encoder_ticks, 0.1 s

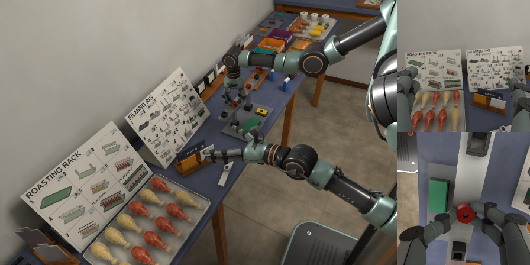R joints 42 -5 45 -4 -88 -5, 622 -188 167, 0 -1 -100, 99 15 0, 15, tips 0 -16 144, 12 17 146, -12 15 146. L joints -36 10 139 0 -23 92, 452 238 383, 98 -7 -18, -10 -99 -11, 126, tips 0 75 145, 12 -74 147, -12 -74 147. Torso joints 930. Base. Camera 157 747 1000, 43 -58 -69, -86 -51 -11
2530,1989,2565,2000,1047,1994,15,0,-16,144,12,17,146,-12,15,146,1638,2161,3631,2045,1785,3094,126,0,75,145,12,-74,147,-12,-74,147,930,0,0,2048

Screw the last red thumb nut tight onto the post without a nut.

2530,1990,2565,2007,1049,2294,0,0,4,135,12,0,140,-12,0,140,1638,2161,3631,2045,1784,3094,126,0,75,145,12,-74,147,-12,-74,147,930,0,0,2048
